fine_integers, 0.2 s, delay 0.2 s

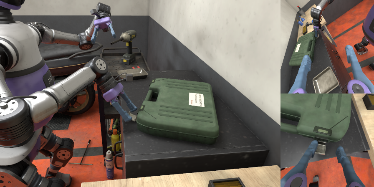R 547 -324 51, 57 -22 -79, -37 -93 0, 55. L 444 95 242, 1 -84 -55, -95 16 -26, 100. Camera 499 -980 485, 12 88 -47, 99 -12 2
54682,-32362,5135,28137,-5451,9630,5496,44392,9486,24227,13960,-19021,10361,10000

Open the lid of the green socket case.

55719,-32922,3922,28170,-5343,9634,5496,44397,9486,24218,13962,-19017,10361,10000
